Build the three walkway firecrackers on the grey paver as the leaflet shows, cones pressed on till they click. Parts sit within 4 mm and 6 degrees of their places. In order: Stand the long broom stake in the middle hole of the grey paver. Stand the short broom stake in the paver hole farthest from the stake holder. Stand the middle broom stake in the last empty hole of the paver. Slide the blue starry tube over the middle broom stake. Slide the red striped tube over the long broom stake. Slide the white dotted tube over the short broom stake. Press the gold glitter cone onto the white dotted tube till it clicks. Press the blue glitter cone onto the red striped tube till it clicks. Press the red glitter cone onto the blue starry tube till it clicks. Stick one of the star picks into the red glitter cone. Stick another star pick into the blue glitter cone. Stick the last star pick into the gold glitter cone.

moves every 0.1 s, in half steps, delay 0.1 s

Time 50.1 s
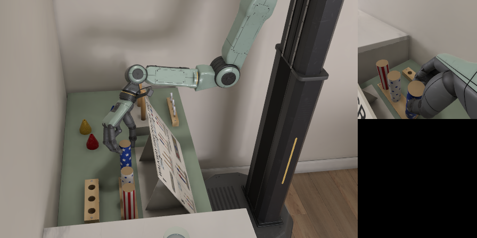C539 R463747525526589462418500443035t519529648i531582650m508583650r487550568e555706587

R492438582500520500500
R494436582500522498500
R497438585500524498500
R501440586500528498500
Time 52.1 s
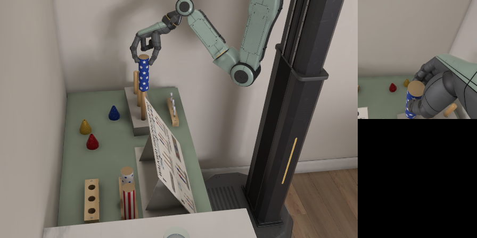C539 R475708605487589456404500527035t519529648i531582650m508583650r487551567e575709594

hold
R500506502
R499510504
R500514502
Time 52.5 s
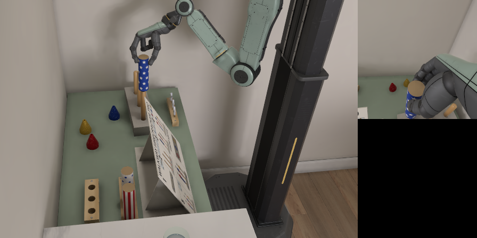C539 R475710605488589456404500527035t519529648i531582650m508583650r487551567e576709594

R500516500
R500522500
R500534500
R500552500
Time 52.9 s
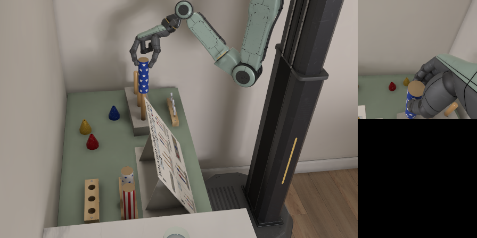C539 R475714605488589456404500527035t519529648i531582650m508583650r487551567e579709592

R500566498
R500576498
R500578498
R500562498
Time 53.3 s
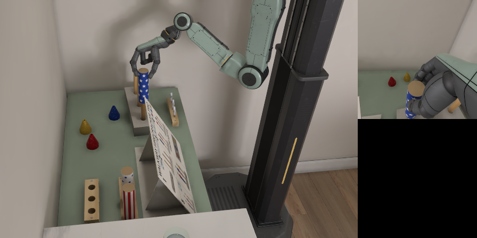C539 R475731605488589455404500527035t519529648i531582650m508583650r487551567e585709589

R500538500t500507499i500496500m500496499
R500520500t500502500i500499500m500499500
R500510500t500499500i500501500m500501500
hold
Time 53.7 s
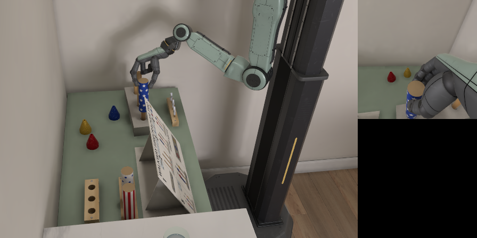C539 R475737605487589456404500527037t519527649i531583650m508584650r487551567e587709588

Rt500499500i500501500m500501500
Ri500501500m500501500
Rt500497500i500503500m500503500
Rt500494500i500507500m500507500r500499503
Rr500497507
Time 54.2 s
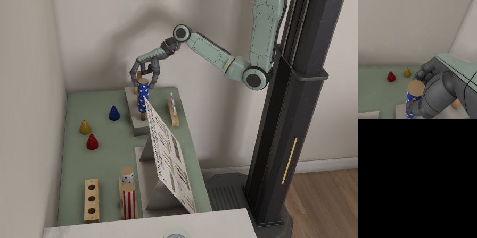C539 R475737605488589456404500527047t519523648i531589650m508589650r487551569e587709588

Rr500498509
R500486500
R500466500i500501500r500500505
R500458500
